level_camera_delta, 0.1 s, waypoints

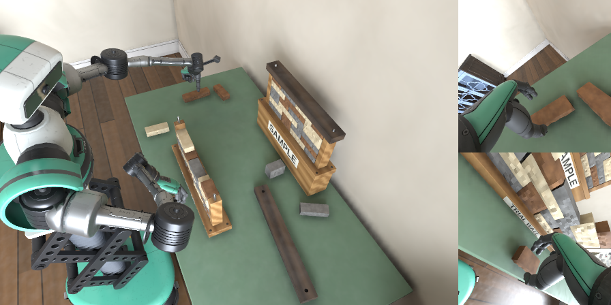R -217 1001 571, -2 93 -37, 94 14 31, 49, tips 15 15 124, 24 79 125, 6 79 125, -10 40 66, -22 39 60. L -169 960 1210, 0 100 0, 46 0 -89, 64, tips 15 -7 124, 23 -86 126, 6 -86 126, -10 -41 66, -22 -39 60. Base. Camera 1837, 0 78 63, 100 0 0

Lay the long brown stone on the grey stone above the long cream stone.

R500510500500500500493t500503500i500495500m500495500r500500500l500500500 L500500500499500500499t500501500i500500500m500500500r500500499l501501498 B500500500
